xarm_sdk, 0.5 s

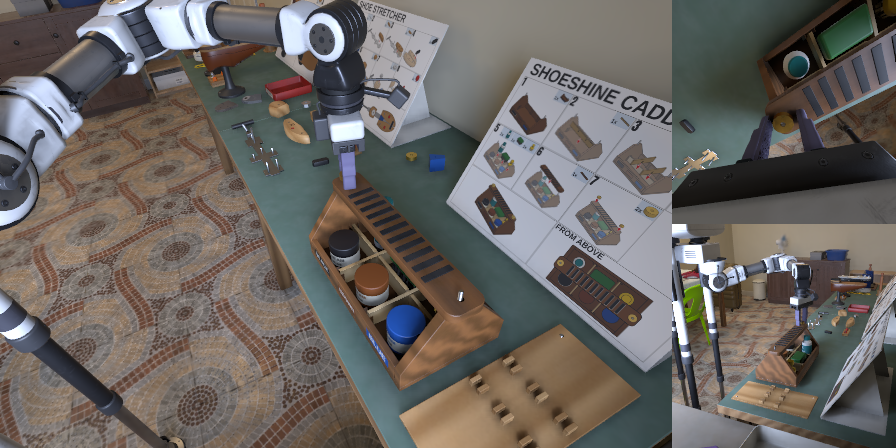R 688 -107 154, 0 0 -100, -51 -86 0, 35. Base. Camera 369 -539 514, 41 63 -66, 79 -61 -9
arm.set_servo_cartesian([687.7, -107.4, 154.1, -179.8, 0.2, -31.0])
arm.set_gripper_position(270)
base.move(0.0, 0.0, 0.0)

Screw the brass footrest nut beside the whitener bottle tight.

arm.set_servo_cartesian([688.8, -107.2, 153.1, -179.8, -0.4, 29.7])
base.move(0.1, 0.0, 0.0)
